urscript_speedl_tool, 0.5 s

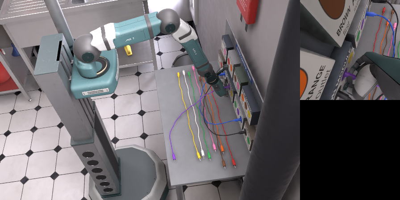R 255 1250 1093, 48 59 65, 9 70 -71, 0, tips 16 37 106, 18 58 108, 6 45 63. Camera 1359, -10 76 64, 99 13 0

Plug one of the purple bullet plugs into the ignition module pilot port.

speedl(in_tool([-0.011, 0.003, -0.011, 0.00, 0.00, 0.00]), a=5)
rq_move(225)
set_thumb([-0.003, -0.047, 0.020])
set_index([-0.008, 0.044, 0.017])
set_middle([0.000, -0.002, 0.011])
